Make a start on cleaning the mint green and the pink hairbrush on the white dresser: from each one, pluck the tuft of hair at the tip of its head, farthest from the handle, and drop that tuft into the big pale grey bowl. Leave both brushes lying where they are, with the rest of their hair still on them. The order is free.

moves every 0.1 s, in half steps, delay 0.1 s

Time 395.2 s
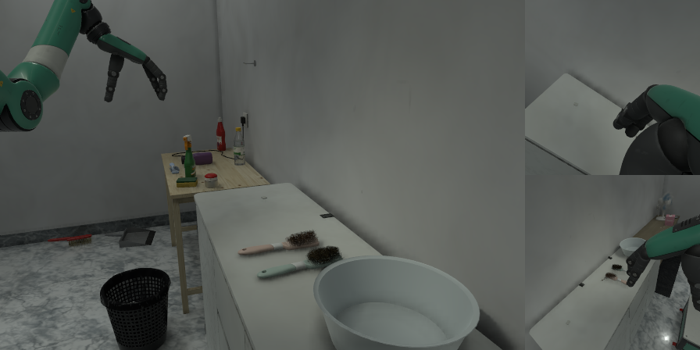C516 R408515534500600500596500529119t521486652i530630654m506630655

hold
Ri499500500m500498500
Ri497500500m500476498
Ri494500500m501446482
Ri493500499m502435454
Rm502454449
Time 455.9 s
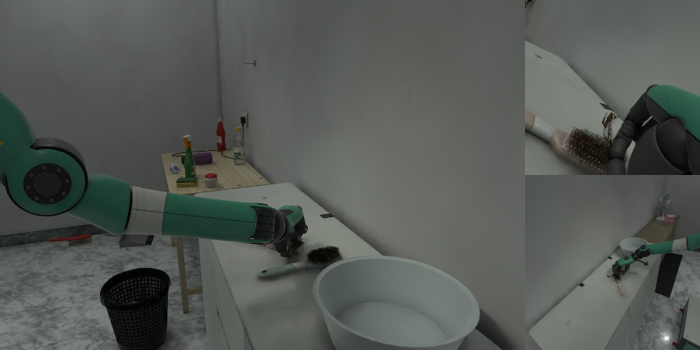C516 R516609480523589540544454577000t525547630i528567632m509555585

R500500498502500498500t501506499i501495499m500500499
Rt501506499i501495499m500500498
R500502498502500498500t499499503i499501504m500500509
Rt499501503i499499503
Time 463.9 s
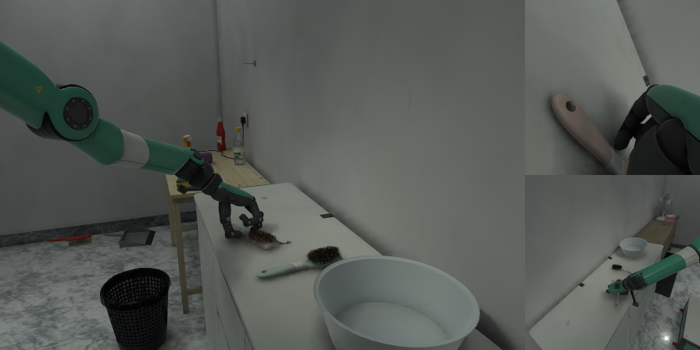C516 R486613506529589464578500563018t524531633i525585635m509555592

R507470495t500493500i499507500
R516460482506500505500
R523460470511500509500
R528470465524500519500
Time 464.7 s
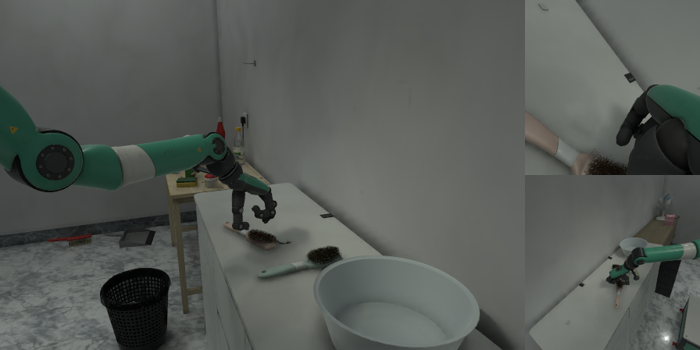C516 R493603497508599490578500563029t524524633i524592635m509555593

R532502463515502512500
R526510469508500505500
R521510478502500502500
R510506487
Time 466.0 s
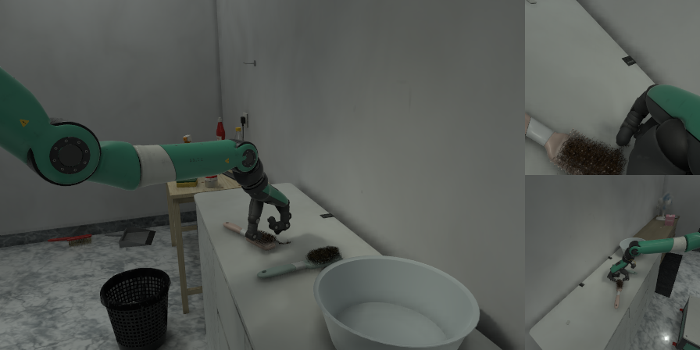C516 R500607489493600494576510565029t524524633i524592635m509555593

R498510500
R498508498
hold
R500502500
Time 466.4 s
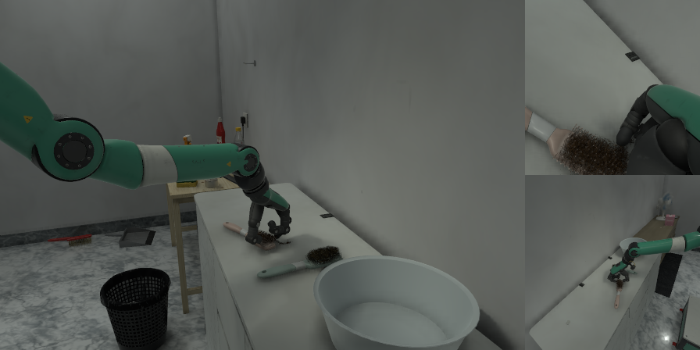C516 R500610489492599493576511565029t524524633i524592635m509555593

Rt500502500i500497500
Rt500504500i501495500
Rt500505500
Rt500505500i501495500
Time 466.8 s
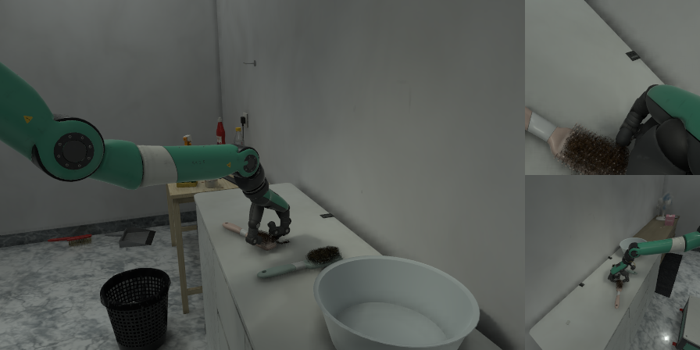C516 R500610489492599493576510565026t524526633i525589635m509555593

Rt500502499i500497499
Rt500503499i500496499m500500498
Rt500503499m500500497
Rt500503499
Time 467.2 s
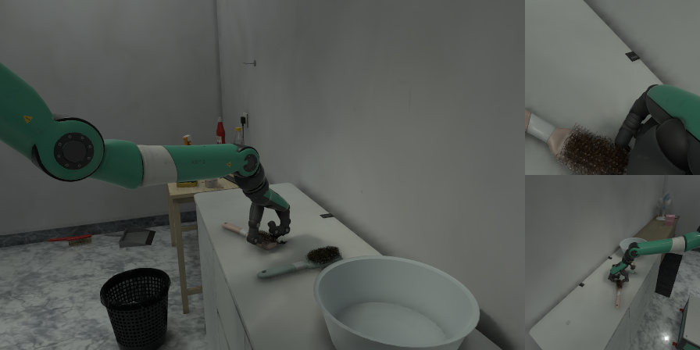C516 R500610489492599494576510565023t524528633i525587635m509555592

Rt500503499i500497499m500500498
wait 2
R500502500
R500500500
hold
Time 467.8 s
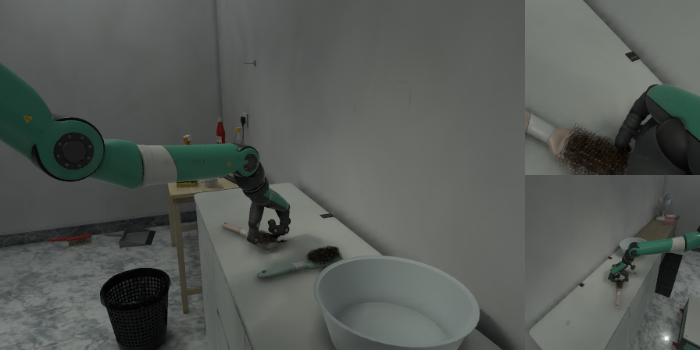C516 R500610489492599493576510565021t524529633i525587635m509555589

R500498498
Rt500502500i500496499
R500498500t500503500m500500499
Rt500504500i500496500
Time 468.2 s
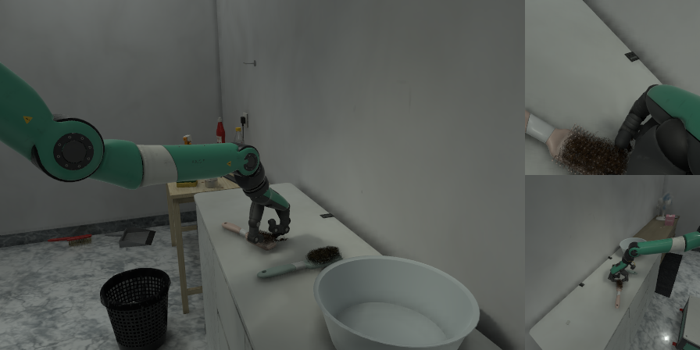C516 R500609489492599493576510565019t524530632i525585634m509555589

R500498500i501495499m500500498
R500498500t501505499i501494499
Rt501506498i501494498m500500498
R500500500t501506499i501494498
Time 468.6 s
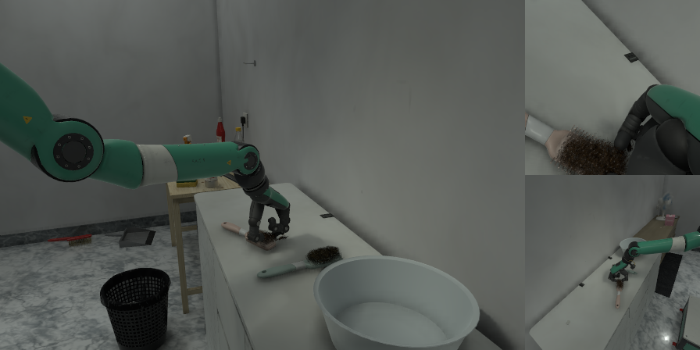C516 R500609489492599493576510565016t524532633i526583635m509555587

hold
R498500500t500506499i501494498m500500499
R500500500t500506499i501493498
Rt500506499i501493498m500500499
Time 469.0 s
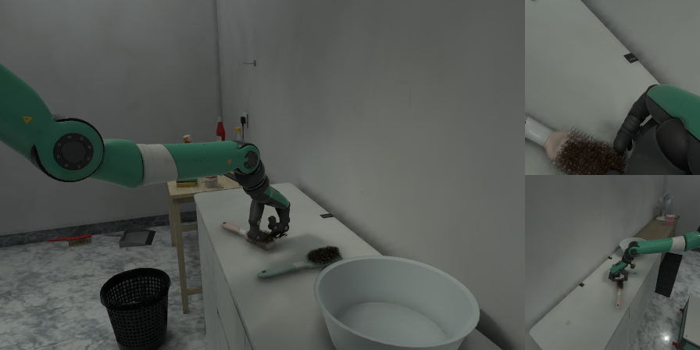C516 R500608489492599493576510565011t524536631i526580634m509555585

R500502500t501507499i501493498m500500499
R498502500t501507499i501492497m500500499
Rt501508499i502491497m500500499
Rt501507499i502491496m500500498
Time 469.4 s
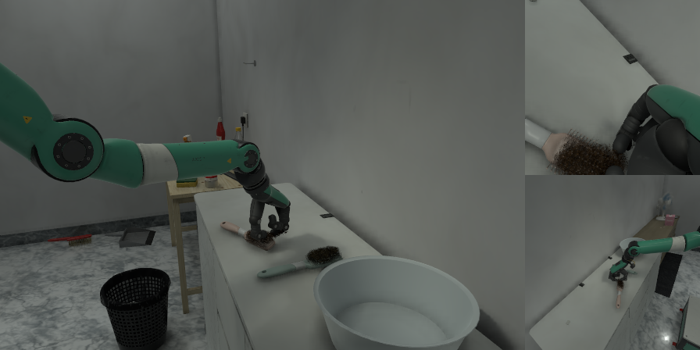C516 R501607489492599493576510565006t525540630i526578635m509555584

Ri502490496
Rt500506500i501490496
Rt500505500i501490496m500500499
Rt501506500i502490496
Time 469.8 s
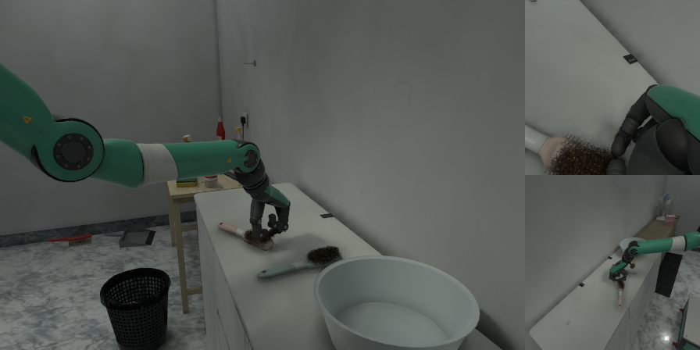C516 R500607489492599493576510565000t525546629i527574634m509555583

Rt501506499i502489495m500500499
Rt501507498i502491496m500500499
Rt501508498i502491496m500501498
Rt501509497i502490495
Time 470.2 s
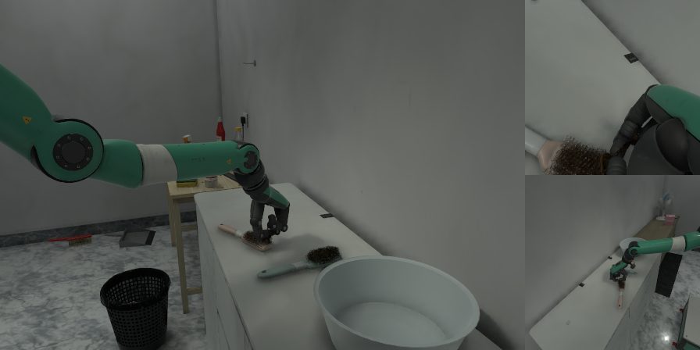C516 R500608489492599493576511565000t525549629i528567633m509555581

Rt501510497i501489495
Rt500511496i500488494m500500499
Rt501511495
Rt501512495i501487493m500500499
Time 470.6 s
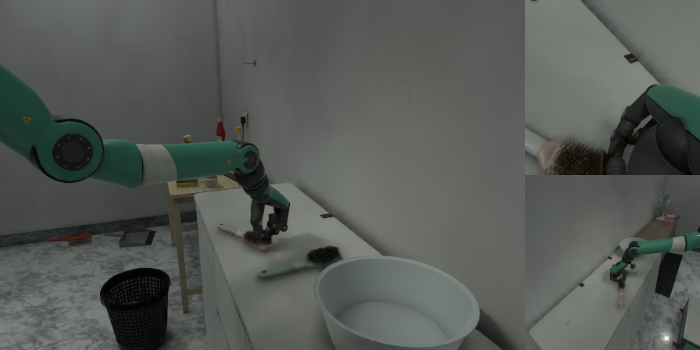C516 R500608489492599493576510565000t525550631i529567634m509556580

hold
hold
Rt501512494i499486492
Rt502512494
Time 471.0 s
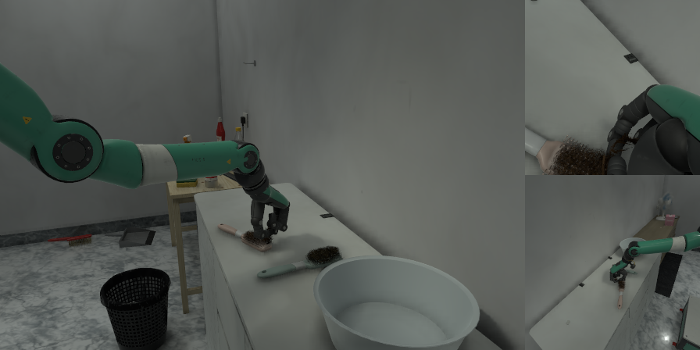C516 R500608489492599493576510565000t524551631i532566635m509556579

hold
hold
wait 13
R500496500
R500492500
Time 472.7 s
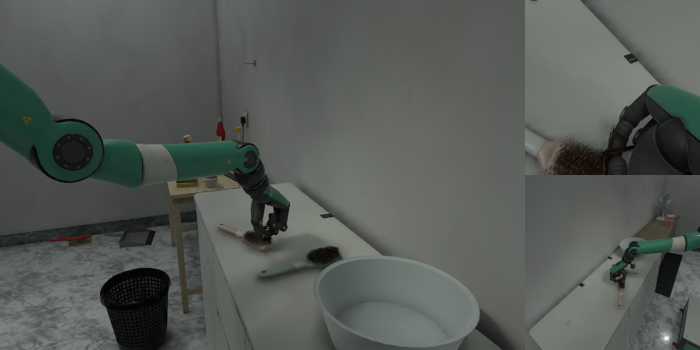C516 R500608489492599493576510565000t524551631i530566635m509556579

R500490500
R500486500i500486491
R500486500
R502490500
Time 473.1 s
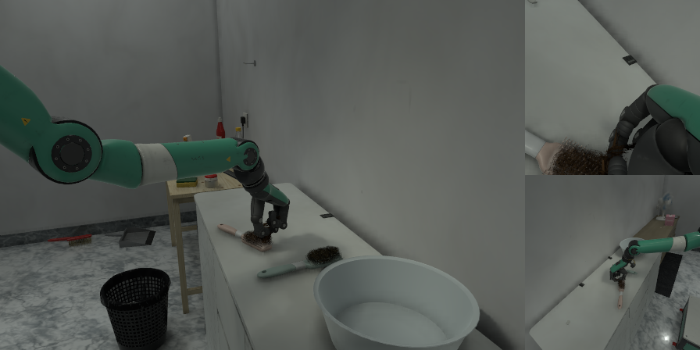C516 R500606489492599493576510565000t524551631i530566635m509556579

R502494500t503513494
hold
hold
hold
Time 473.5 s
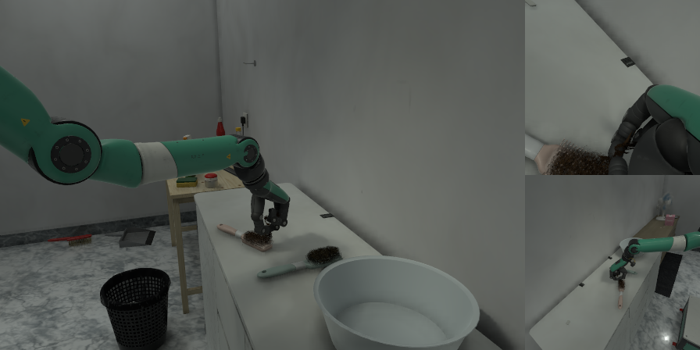C516 R500604489492599493576510565000t523551631i529566635m509556579

R498504500509500489500i502485491
R496508498516500480500
R494512495521498476500
R496508496523498476500
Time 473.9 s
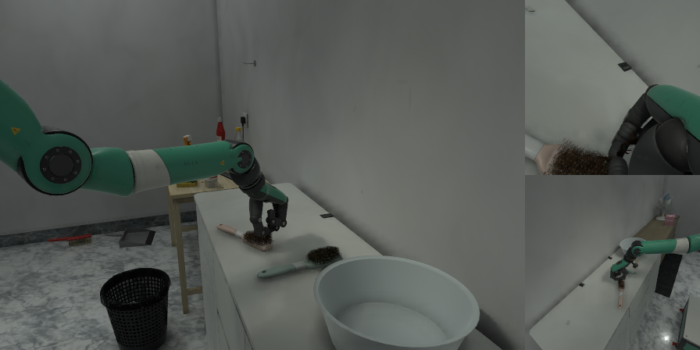C516 R500605489499600499576501565000t523551632i528566635m509556579

R495508493521496478500t504514493
R493504493519496478500
R493502493518496480500
R491502491516496484500
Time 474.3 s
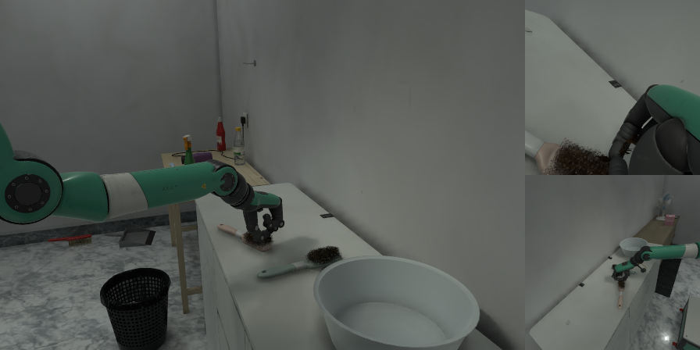C516 R500606489516598515572478565000t523551632i528566635m509556579

R493502491511496487500
R491504491507498491500i503485491
R489508491505498494500
R487510490
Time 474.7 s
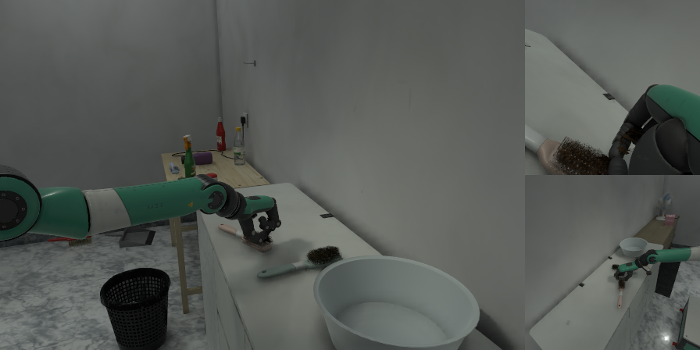C516 R499606488525594524568465565000t523551632i528566635m509556579

R485512486
R483512486
R483514486
R485514486
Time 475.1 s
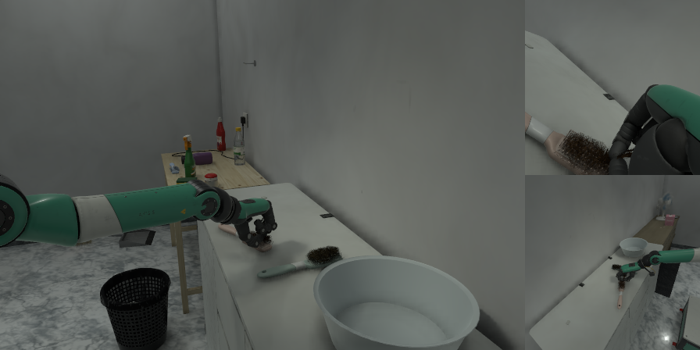C516 R496607485526593525567463565000t523551632i528566635m509556579

R485516486
R485516486
R485516486498500502500
R485516486
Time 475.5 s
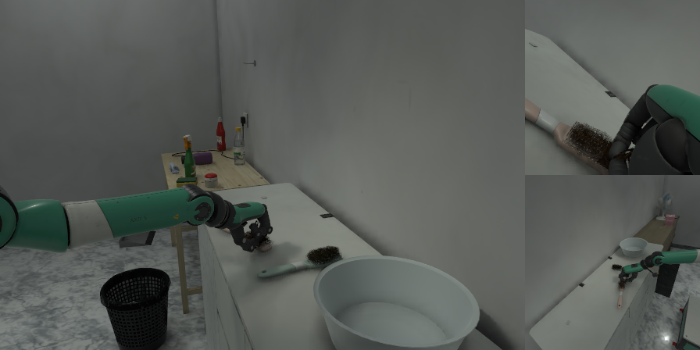C516 R493609483526593526567463565000t523551632i528565635m509556579

R485514488495500506500
R487508489491500509500
R491500491489500511500
R491498491489500513500
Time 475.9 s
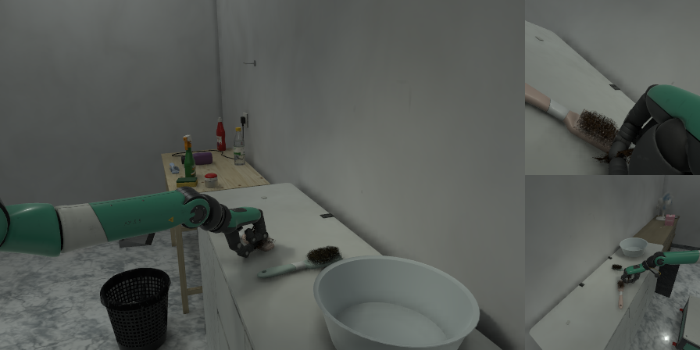C516 R490611479522595521568469566000t523551632i528565636m509556579

R493498493489500513500
R493498493489500513500
R493498493489500511500
R496498496491500507500
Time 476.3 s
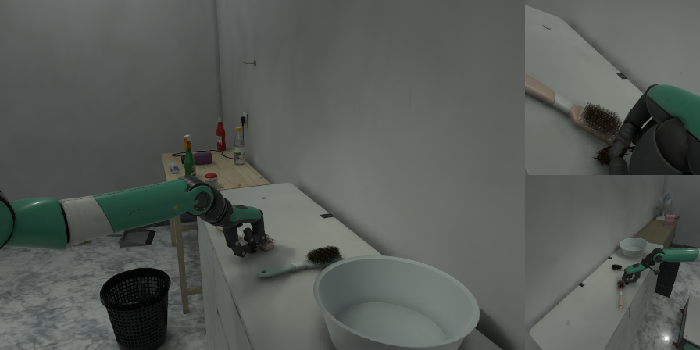C516 R488611478514598514571480568000t522551632i528565636m509556579

R498498498495500506500
R498496498498500504500
R498490498496500504500
R500482500493500505500
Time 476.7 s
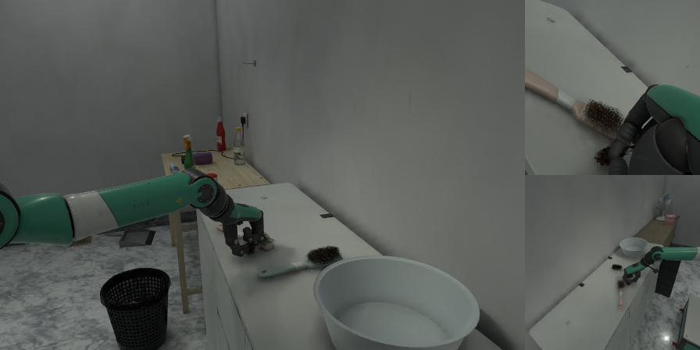C516 R487610477510599510571486569000t522551632i528565636m509556579

R505468507493500507500
R511458511493500507500
R516452516493500507500
R516448516493500507500
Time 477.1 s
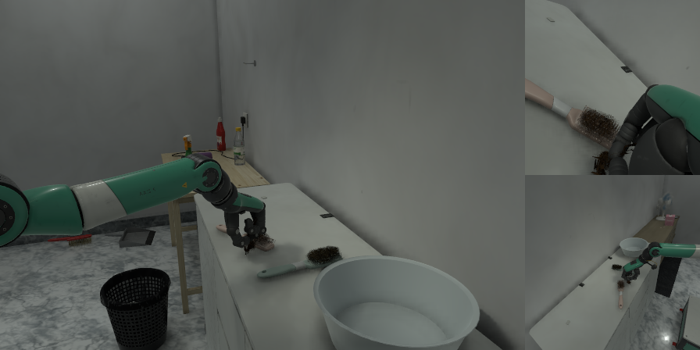C516 R488604477506600505572492569000t522551632i528565636m509556579

R518444516493500507500
R516446516495500506500
R513452513498500504500
R507462507498500502500
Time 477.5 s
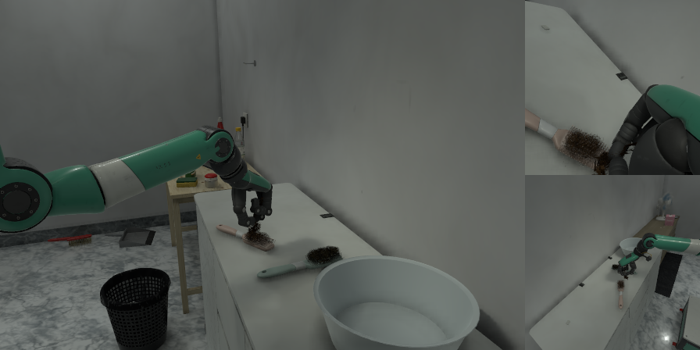C516 R491592481501600501572499569000t522551632i528565636m509556579

R504478502
hold
hold
R500500500
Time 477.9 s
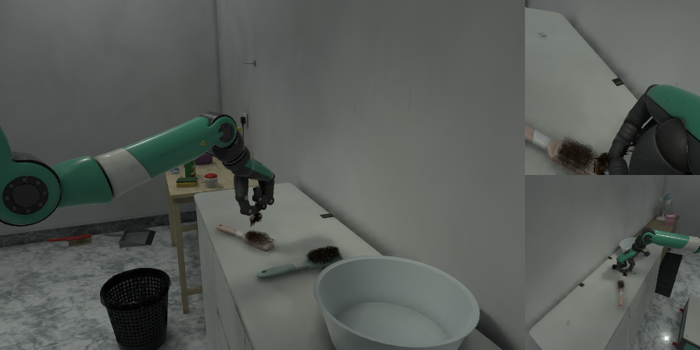C516 R492587482500600500572500569000t522551632i528565636m509556579

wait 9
R514490481500500498500
R529482459500500496500
R541474436501500494500
R551470421501502492500
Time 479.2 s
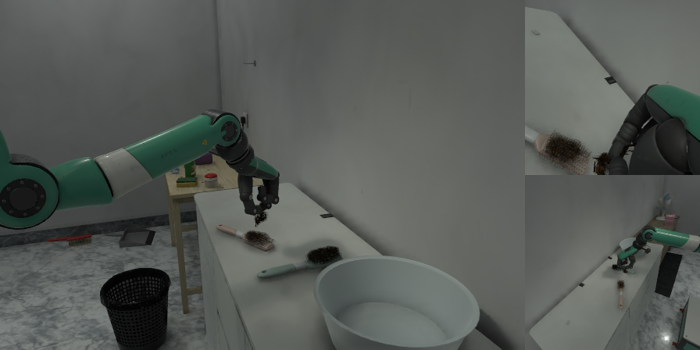C516 R497585476502600500572498569000t522551632i528565636m509556579

R558468410503502490500
R561472406501502488500
R561478404501502488500
R561482406502502486500
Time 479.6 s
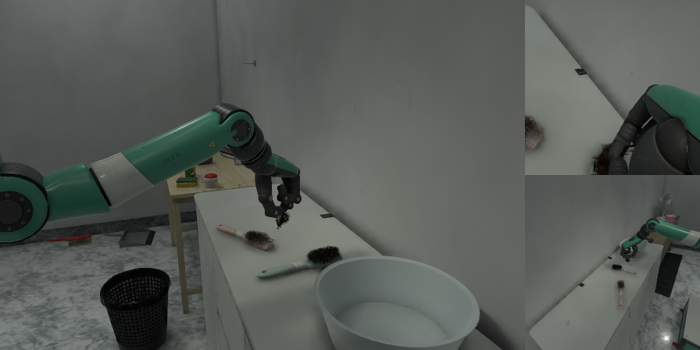C516 R510578456510599502572491568000t522551632i528565636m509556579

R561488404502502484500
R563494402502502484500
R563498400502502484500
R561500402504504482500
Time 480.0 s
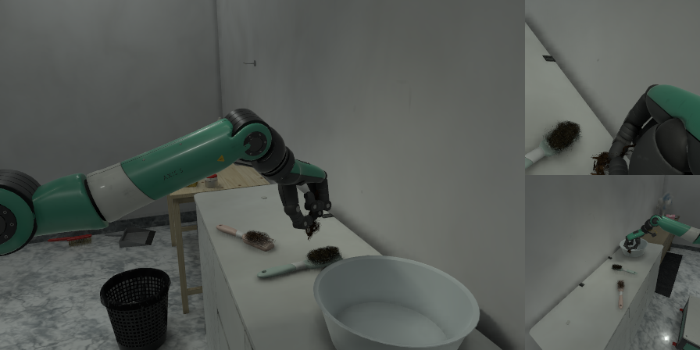C516 R526575432523597504571480567000t522551632i528565636m509556579

R561506404504504480500
R561512402502502480500
R559524406502502478500
R554540411504502478500
